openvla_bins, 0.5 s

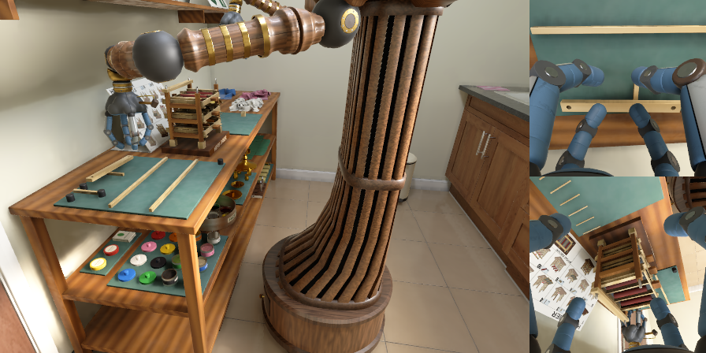R -171 -607 1517, -15 96 23, 18 26 -95, 140, tips 0 -80 179, 79 0 179, 0 79 179, -79 0 179. L -477 -121 1110, -1 92 38, 58 32 -75, 50, tips 0 35 179, 35 0 178, 0 -35 179, -35 0 179. Base. Camera 1302, 0 -90 -44

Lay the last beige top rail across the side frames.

128 128 128 128 128 128 183 128 128 128 128 128 128 128 128 128 128 128 128 96 143 139 128 128 128 66 128 128 128 128 128 128 128 128 128 128 128 128 128 128 128
